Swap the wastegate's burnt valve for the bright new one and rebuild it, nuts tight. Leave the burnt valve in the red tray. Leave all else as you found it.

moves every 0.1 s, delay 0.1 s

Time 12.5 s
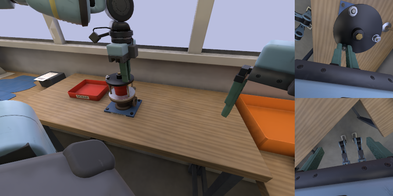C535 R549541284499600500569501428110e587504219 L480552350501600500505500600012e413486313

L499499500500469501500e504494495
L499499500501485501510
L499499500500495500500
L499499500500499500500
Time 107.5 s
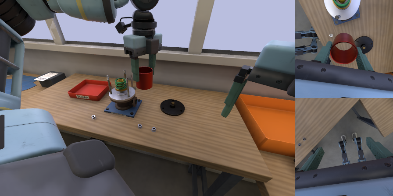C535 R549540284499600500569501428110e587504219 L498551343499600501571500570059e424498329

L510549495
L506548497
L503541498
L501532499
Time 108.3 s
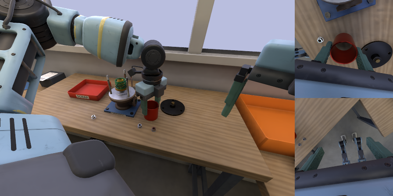C535 R548540284499600500569501428110e587504219 L502581341499600500571500570059e429505335

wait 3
L500500500
hold
hold
L500484500e496499499
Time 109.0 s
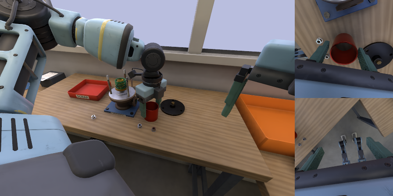C535 R549540284499600500569501428110e587504219 L502582341499600500571500570072e429505335

L500468500
L497462501
L495461502500500500497
L489460506
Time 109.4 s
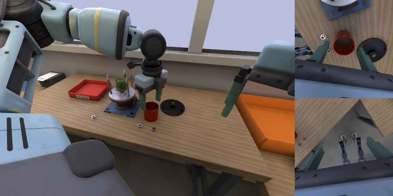C535 R549541284499600500569501428110e587504219 L502569341499600500571500570072e426502332

L483460510500500500495
L477463513
L472468515
L468473518
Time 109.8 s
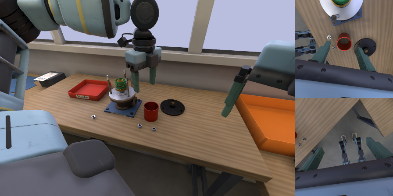C535 R549541284499600500569501428110e587504219 L493552346500600500571500570067e417501329

L466477520500500500497
L464486521e477516499
L464495520e479519501
L473507515e483518501
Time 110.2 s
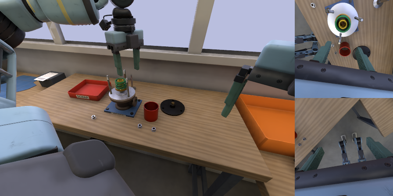C535 R549541284499600500569501428110e587504219 L478544355501600500571500570064e407507328

L484515509e489515502
L493511504e495509502
hold
hold
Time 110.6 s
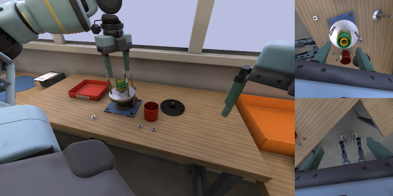C535 R549541284499600500569501428110e587504219 L472548358500600500571500570064e404512328

L500513500
L500525501
L500526501500499500500
L500521501
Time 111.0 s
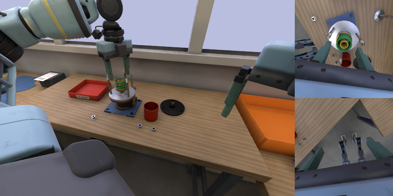C535 R549541284499600500569501428110e587504219 L472555358500600500571500570064e402515329

L500519500
L500518500
L500515500
L500510500
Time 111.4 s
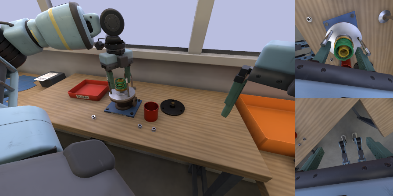C535 R549541284499600500569501428110e587504219 L472563358500600500571500571064e401519330

L500505500
hold
hold
L500500500500500500460
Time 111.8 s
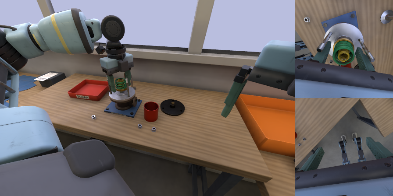C535 R549541284499600500569501428110e587504219 L472565358500600500571500571064e401520330

L500500500500500500460
L500500500500500500460
L500500500500500500490
L500500500500500500490
L500500500500500500490
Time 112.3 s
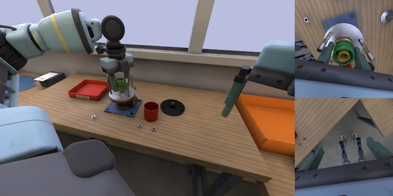C535 R549541284499600500569501428110e587504219 L472565358500600500571500571052e401520330

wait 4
L500495500
L500488500
L501477500
L501468500
L500465499
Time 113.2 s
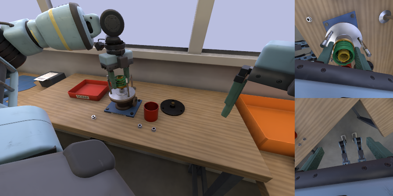C535 R549541284499600500569501428110e587504219 L472558358500600500571500571052e402515329

L501466498
L510469493e513481497
L521475487e518479498
L532490481
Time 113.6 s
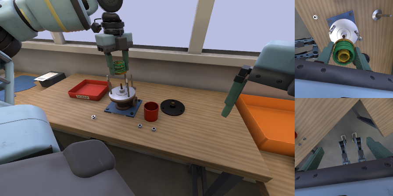C535 R549540284499600500569501428110e587504219 L475544356500600500571500571052e408506327

L540505476
L541517475
L539522476
L538525477
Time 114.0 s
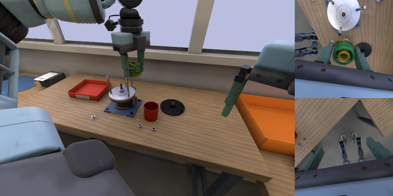C535 R549540284499600500569501428110e587504219 L491547346499600501570500571052e419499328

L537528477
L535531478e532497506
L534532479
L532535480
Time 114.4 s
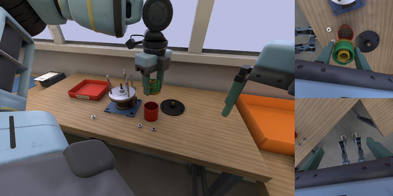C535 R549540284499600500569501428110e587504219 L507559336499600500570500571052e434496330

L530537481e533511511
L526539484e530523517
L521541488e526523515
L514537491e520520511
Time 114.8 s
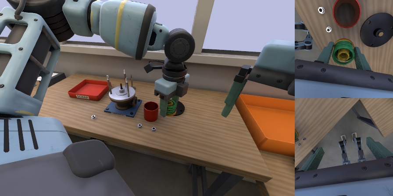C535 R549541284499600500569501428110e587504219 L520576329499600500570500571052e447503335

L508530495e512522511
L503522498e506517508
L500514500
L500508500
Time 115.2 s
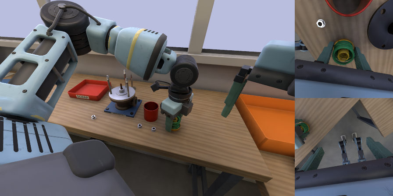C535 R549541284499600500569501428110e587504219 L523588326500600500571500571052e451509338

L500505500500500500512
hold
L499503500
hold
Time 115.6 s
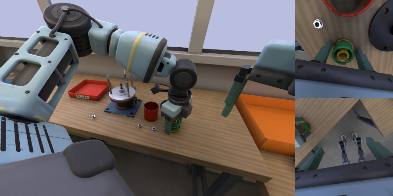C535 R549541284499600500569501428110e587504219 L523589327500600501570500571063e451510338

hold
hold
L498492499
L498481499
L500474500
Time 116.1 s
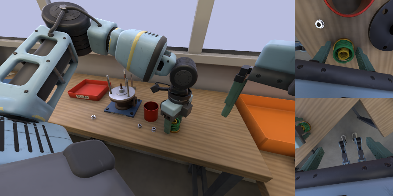C535 R549541284499600500569501428110e587504219 L523586327500600500571500571064e450508337

L499473501
L494467504
L487462508499501500492e479493497
L478460513e472496498
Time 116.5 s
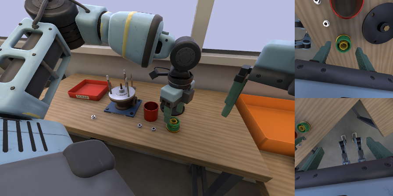C535 R549541284499600500569501428110e587504219 L520571328500600500571500571058e444504336

L470462518500500501491e467497497
L465465521e465500496
L463469523500500500494e465505497
L461473525500500500500
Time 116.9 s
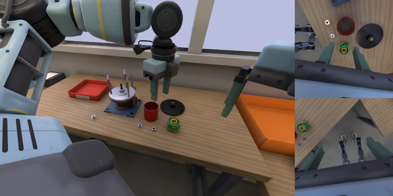C535 R549541284499600500569501428110e587504219 L505555337500600500571500570043e429504334

L459476526500500501493
L457479526
L457482526
L457487527
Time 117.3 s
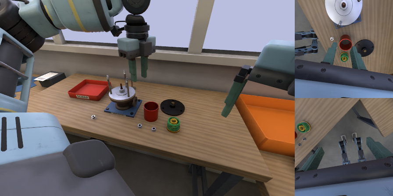C535 R549541284499600500569501428110e587504219 L487546349500600500571500570036e414509332

L458494527
L466506521
L478515514
L490511507
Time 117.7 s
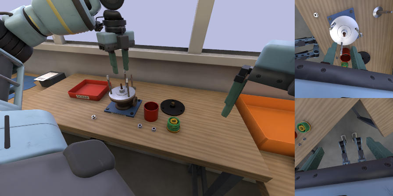C535 R549541284499600500569501428110e587504219 L472547358500600500571500570036e405517332

L497504502
hold
hold
L501512500
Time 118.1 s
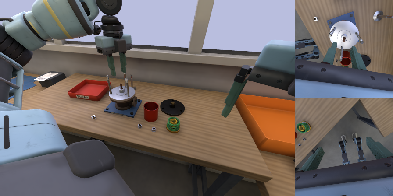C535 R549541284499600500569501428110e587504219 L471548358499600500571501570036e404518332

L501525500
L500529501
L500528500
L500528500
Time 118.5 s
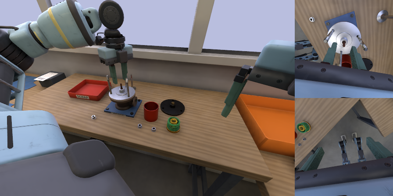C535 R549541284499600500569501428110e587504219 L472560358499600500571501570036e402523332

L500526500
L500519500
L500511501
L500506500
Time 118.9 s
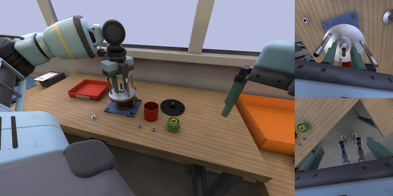C535 R549541284499600500569501428110e587504219 L472569358499600500571501570036e401526332

L500502500
L500500500500500500464
hold
hold
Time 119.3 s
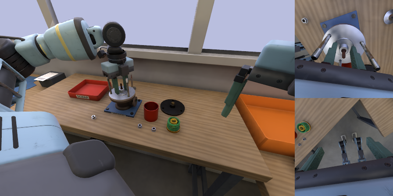C535 R549541284499600500569501428110e587504219 L472569358499600500571500570022e401527332

hold
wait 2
L500496500
L500489500
L500476500
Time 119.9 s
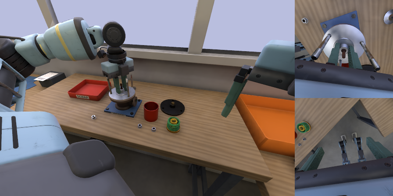C535 R549541284499600500569501428110e587504219 L472568358499600500571501570022e401526332

L500466499
L501462499
L501462499
L500463499
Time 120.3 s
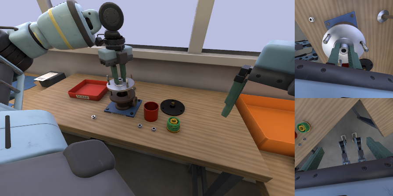C535 R549541284499600500569501428110e587504219 L472554358499600500571501570022e404518331

L502463501
L511466508
L522472517
L532487525
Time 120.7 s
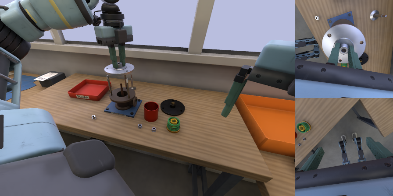C535 R549541284499600500569501428110e587504219 L475539361499600500571501570022e412508331

L539502531
L539515532
L536524530501500499500
L532533526
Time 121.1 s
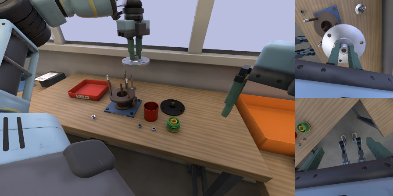C535 R549541284499600500569501428110e587504219 L491541374499600500571501571022e431503334

L527540522
L522545518
L517549515
L511551511
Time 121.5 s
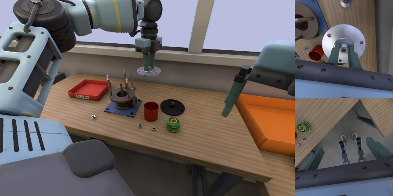C535 R549541284499600500569501428110e587504219 L503559383499600500571500570022e441509338

L507550507
L504543504
L501535501
L500524500
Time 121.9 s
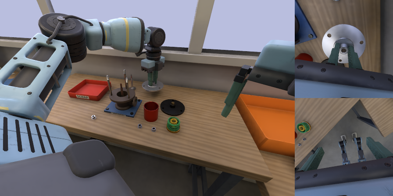C535 R549541284499600500569501428110e587504219 L506579386500600500571500570022e444516341

L500514500
L499507500
L499505500500500500514
hold
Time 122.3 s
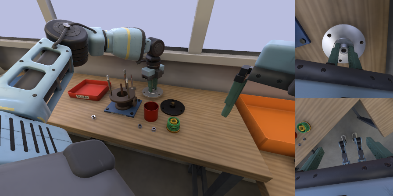C535 R549541284499600500569501428110e587504219 L506585386500600500571500570023e444518342

hold
hold
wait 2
L499493499
L499483499
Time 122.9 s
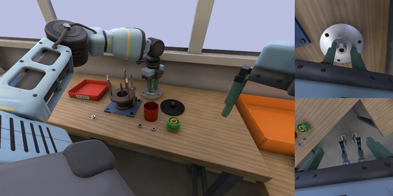C535 R549541284499600500569501428110e587504219 L505585386500600500571500570036e443518342

L498469498
L494459495500500500495e492488495
L487455489
L480456484500500500494
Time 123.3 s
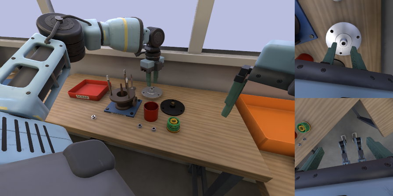C535 R549540284499600500569501428110e587504219 L504570384500600501571500570031e439512340

L475459479
L470464476499500501496
L466469473
L464474471
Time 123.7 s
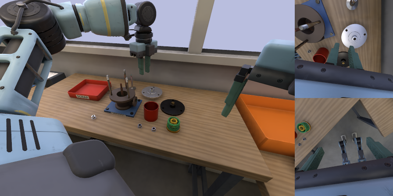C535 R549540284499600500569501428110e587504219 L492552375500600500571500570025e424507335

L462481470
L462489470
L469501475
L478510483e476522498
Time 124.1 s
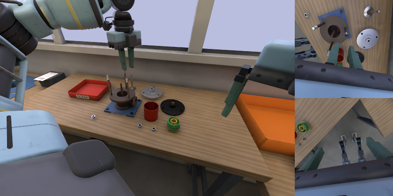C535 R549540284499600500569501428110e587504219 L476545362500600501571499570025e407512331

L489509491
hold
L500500500
hold
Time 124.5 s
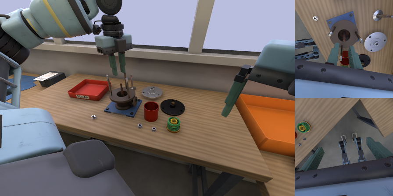C535 R549540284499600500569501428110e587504219 L472548358500600500571500570025e404516331

hold
hold
L500513500500499500500
L500525500
